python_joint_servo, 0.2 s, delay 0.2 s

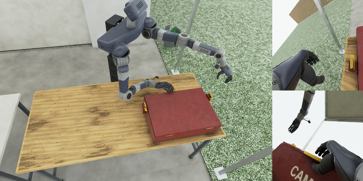R joints 39 24 -121 80 -90 -87 114, 466 -23 135, 95 -5 -31, 31 -2 95, 33, tips 15 23 124, 22 71 126, 4 71 126, -13 71 122, -28 71 110. L joints 3 92 -80 3 83 -54 -4, 796 201 264, 1 0 -100, -100 6 -1, 52, tips 15 -14 124, 21 -80 125, 4 -81 126, -12 -80 122, -28 -83 109. Torso joints 613. Base. Camera 624 -936 1262, -29 53 -80, 85 52 3
right.servo_j([0.679, 0.415, -2.114, 1.398, -1.570, -1.527, 1.985])
right.gripper.move(0.033)
right.move_thumb(0.015, 0.023, 0.124)
right.move_index(0.022, 0.071, 0.126)
right.move_middle(0.004, 0.071, 0.126)
right.move_ring(-0.013, 0.071, 0.122)
right.move_little(-0.028, 0.071, 0.110)
left.servo_j([0.051, 1.597, -1.401, 0.061, 1.441, -0.951, -0.061])
left.gripper.move(0.052)
left.move_thumb(0.015, -0.014, 0.124)
left.move_index(0.021, -0.080, 0.125)
left.move_middle(0.004, -0.081, 0.126)
left.move_ring(-0.012, -0.080, 0.122)
left.move_little(-0.028, -0.083, 0.109)
torso.move(0.613)
base.move(0.000, 0.000, 0.000)

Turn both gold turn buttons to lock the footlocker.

right.servo_j([0.687, 0.423, -2.120, 1.400, -1.565, -1.526, 1.988])
right.gripper.move(0.034)
right.move_index(0.021, 0.071, 0.126)
right.move_little(-0.027, 0.074, 0.109)
left.move_thumb(0.015, -0.013, 0.124)
left.move_middle(0.004, -0.081, 0.125)
left.move_ring(-0.012, -0.081, 0.122)
